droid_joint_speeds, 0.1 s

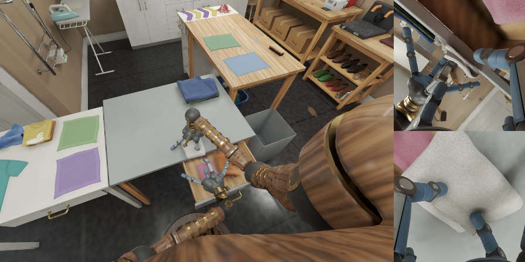R joints 48 21 -71 90 20 -97 23, 611 -188 828, 0 0 -100, 100 2 0, 59, tips 0 -39 178, 145 0 159, 0 40 178, -146 0 157. L joints -66 3 -14 73 -73 -76 98, 435 -202 830, 94 1 -33, -33 4 -94, 69, tips 0 45 179, 146 0 157, 0 -44 179, -145 0 158. Torso joints 534. Base. Head -20 56. Camera 101 -26 1766, 52 -19 -83, -34 -94 0

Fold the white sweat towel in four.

[0.04, -0.02, -0.01, 0.01, -0.02, 0.00, -0.03, 0.69, 0.000, 0.000, 0.000, 0.000, 0.000, 0.000, 0.000, 0.000, 0.000, 0.000, 0.000, 0.000, 0.00, 0.06, -0.01, -0.13, -0.03, 0.03, 0.13, 0.64, 0.000, 0.000, 0.000, 0.000, 0.000, 0.000, 0.000, 0.000, 0.000, 0.000, 0.000, 0.000, 0.000, 0.000, 0.000, 0.00, 0.00, 0.00]
